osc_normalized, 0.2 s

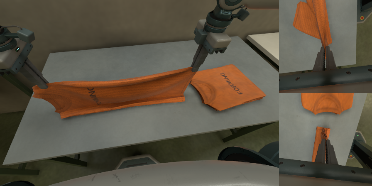R 470 -294 1035, 0 0 -100, -100 -1 0, 4. L 463 313 1035, 0 0 -100, -100 -2 0, 5. Base. Head -8 55. Camera 126 -10 1394, 56 -8 -82, -14 -99 0

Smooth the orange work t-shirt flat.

[-0.014, 0.000, 0.013, 0.000, 0.000, 0.000, 0.96, -0.018, -0.001, 0.013, 0.000, 0.000, 0.000, 0.96, 0.000, 0.000, 0.000, 0.000, 0.000]
